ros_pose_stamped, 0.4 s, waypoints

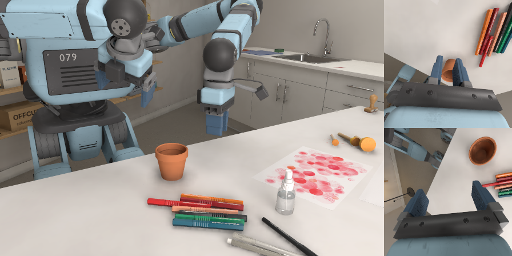R 615 -51 1146, -49 13 -86, 71 64 -31, 94. L 675 152 1040, -1 0 -100, 55 -83 -1, 24. Camera 1265 -285 1301, -80 50 -34, 52 85 1
right_pose: {position: {x: 0.6152, y: -0.0514, z: 1.1460}, orientation: {x: -0.423, y: -0.866, z: 0.052, w: 0.260}}
right_gripper: {position: 0.0940}
left_pose: {position: {x: 0.6755, y: 0.1521, z: 1.0401}, orientation: {x: -0.957, y: -0.290, z: 0.004, w: 0.003}}
left_gripper: {position: 0.0243}

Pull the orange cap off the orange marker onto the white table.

right_pose: {position: {x: 0.6302, y: -0.0437, z: 1.1208}, orientation: {x: -0.515, y: -0.794, z: 0.059, w: 0.316}}
left_pose: {position: {x: 0.7502, y: 0.1352, z: 0.9805}, orientation: {x: -0.933, y: -0.359, z: 0.001, w: 0.000}}
